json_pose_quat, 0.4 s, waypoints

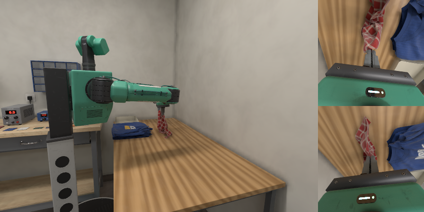R 661 76 199, 10 15 -98, -95 30 -5, 3. L 743 261 201, 5 -1 -100, -96 29 -5, 2. Base. Camera -98 -1018 477, 54 83 -15, 84 -55 1
{"right": {"position": [0.661, 0.076, 0.199], "rotation": [0.084, -0.591, 0.802, 0.030], "gripper": 0.003}, "left": {"position": [0.743, 0.261, 0.201], "rotation": [0.015, -0.596, 0.802, -0.017], "gripper": 0.002}, "base": [0.000, 0.000, 0.000]}

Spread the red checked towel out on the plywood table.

{"right": {"position": [0.655, 0.048, 0.265], "rotation": [0.068, -0.594, 0.801, -0.004], "gripper": 0.002}, "left": {"position": [0.733, 0.251, 0.267], "rotation": [0.027, -0.596, 0.802, -0.033], "gripper": 0.000}}
